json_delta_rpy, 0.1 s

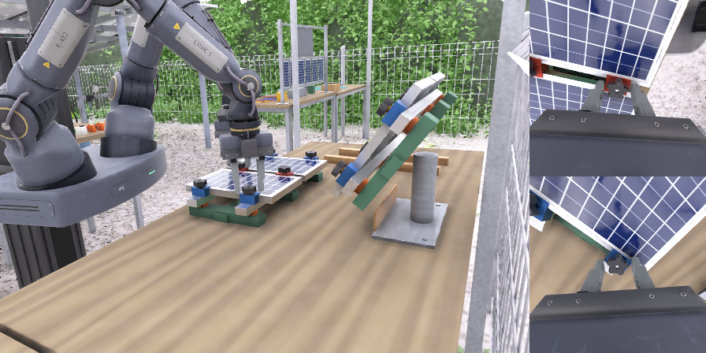R 493 -57 89, 0 0 -100, 89 45 0, 43. L 402 149 90, 1 0 -100, -99 11 -1, 43. Base. Camera 753 -857 362, -26 92 -29, 97 25 -5

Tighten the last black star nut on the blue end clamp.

{"right": {"position": {"x": 0.3, "y": 0.0, "z": 0.1}, "rotation": {"roll": -0.1, "pitch": -0.2, "yaw": 0.1}, "grip": 0.02}, "left": {"position": {"x": 0.0, "y": -0.3, "z": 0.2}, "rotation": {"roll": 0.0, "pitch": 0.0, "yaw": 1.0}, "grip": 0.02}}
